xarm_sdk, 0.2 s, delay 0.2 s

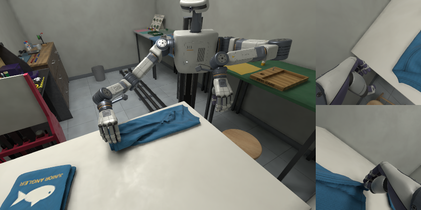R 744 -422 866, 46 21 -87, 79 35 50, 0, tips 15 41 125, 23 51 126, 4 49 126, -12 47 122, -28 49 110. L 561 44 903, 0 0 -100, -100 -8 0, 42, tips 15 -18 124, 21 -75 126, 4 -76 125, -12 -76 122, -27 -78 109. Base. Camera 1184 -205 1362, -81 -6 -58, -4 100 -5
right.set_servo_cartesian([744.3, -422.4, 865.6, 149.9, 0.0, 114.2])
right.set_gripper_position(0)
right.move_thumb(15.0, 41.3, 124.9)
right.move_index(22.6, 50.9, 125.6)
right.move_middle(4.1, 49.0, 126.4)
right.move_ring(-12.5, 47.1, 121.8)
right.move_little(-28.0, 49.3, 109.6)
left.set_servo_cartesian([560.9, 44.3, 903.3, -179.9, 0.0, -85.7])
left.set_gripper_position(371)
left.move_thumb(15.0, -18.5, 124.5)
left.move_index(21.3, -75.1, 125.7)
left.move_middle(3.7, -75.6, 125.4)
left.move_ring(-12.5, -76.1, 121.8)
left.move_little(-27.4, -77.7, 109.0)
base.move(0.0, 0.0, 0.0)

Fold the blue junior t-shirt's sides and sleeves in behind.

right.set_servo_cartesian([759.8, -414.5, 874.3, 152.2, -0.2, 112.7])
right.move_thumb(16.6, 60.1, 117.3)
right.move_index(20.3, 40.4, 121.4)
right.move_middle(4.7, 41.8, 122.4)
right.move_ring(-12.5, 47.0, 121.8)
right.move_little(-27.5, 49.8, 109.5)
left.set_servo_cartesian([560.9, 44.4, 903.2, -180.1, 0.0, -85.6])
left.set_gripper_position(372)
left.move_thumb(14.9, -18.8, 124.1)
left.move_index(21.3, -74.5, 125.2)
left.move_middle(3.6, -75.6, 125.4)
left.move_ring(-12.5, -75.9, 121.7)
left.move_little(-27.3, -78.1, 108.7)
base.move(-0.1, 0.0, 0.0)
